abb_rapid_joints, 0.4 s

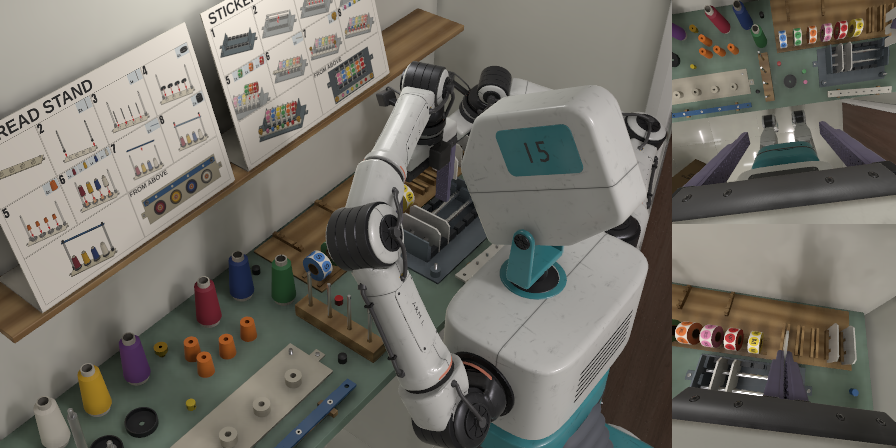R joints 91 76 -75 104 -100 80 28, 530 -419 133, 48 -1 -88, 0 -100 0, 3. L joints 152 5 -103 80 -29 98 -109, 304 -25 345, 0 0 -100, 0 -100 0, 128. Torso joints 271. Base. Camera -378 977 1382, 49 -57 -66, -77 -64 -2
T_ROB_R: MoveAbsJ [90.8,76.1,-75.3,104.0,-99.6,80.0,28.0], vmax, fine, tool0;
T_ROB_R: g_MoveTo 2.8;
T_ROB_L: MoveAbsJ [151.8,5.5,-102.7,79.8,-28.9,97.6,-108.6], vmax, fine, tool0;
T_ROB_L: g_MoveTo 128.0;
Set_torso [270.8];
Set_base [0.0,0.0,0.0];

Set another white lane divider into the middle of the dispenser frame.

T_ROB_R: MoveAbsJ [87.8,78.9,-75.6,121.9,-103.0,80.0,43.5], vmax, fine, tool0;
T_ROB_R: g_MoveTo 0.0;
